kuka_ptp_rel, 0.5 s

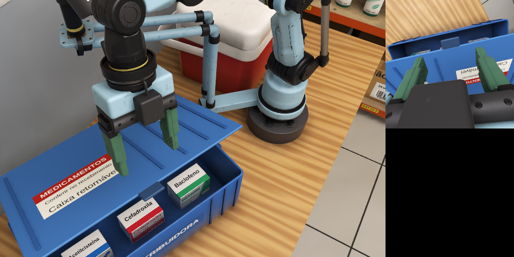R joints 61 23 62 15 83 -86, 258 -363 353, 28 1 -96, 38 -92 10, 76. Camera 591 -375 838, -59 15 -80, 24 97 0

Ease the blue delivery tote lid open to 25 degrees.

PTP_REL {A1 0.07, A2 0.43, A3 -0.92, A4 0.01, A5 0.02, A6 -0.07}
